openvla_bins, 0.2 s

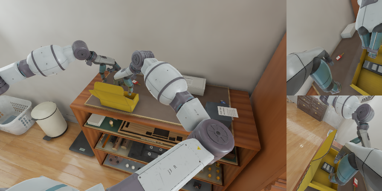R -108 -25 923, 3 73 69, -90 -27 33, 26, tips 21 26 153, 22 91 155, 9 55 80. L -203 -123 1043, 11 72 68, -84 44 -33, 45, tips 21 -11 153, 22 -100 150, 9 -54 93. Base. Camera 715, -5 -74 -68

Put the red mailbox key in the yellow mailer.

161 127 115 133 141 146 65 128 128 128 128 128 128 128 128 132 161 127 142 125 106 114 71 130 122 119 130 133 120 128 128 128 128 128 128
